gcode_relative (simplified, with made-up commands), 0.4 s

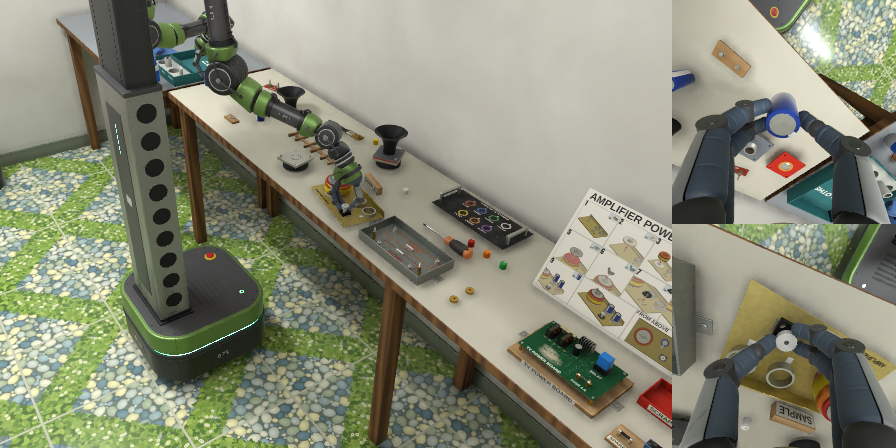R 314 -551 41, 0 0 -100, -42 91 0, 15, tips 0 -16 145, 12 17 147, -12 16 147. L 309 340 155, 0 0 -100, -59 81 0, 26, tips 0 22 145, 12 -21 146, -12 -21 146. Base. Camera -698 -1788 1101, 51 64 -58, 80 -60 4

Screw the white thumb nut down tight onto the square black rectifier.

T1 G91 G1 X-0.6 Y0.5 Z0.1 A0.1 B0.1 C-20.4 S0.2
T1 M100 (thumb) 0.0 4.8 -2.1
T1 M100 (index) 0.0 -3.1 -2.3
T1 M100 (middle) 0.0 -3.2 -2.1
T2 G91 G1 X0.0 Y0.0 Z0.0 A0.0 B0.0 C0.0 S11.4
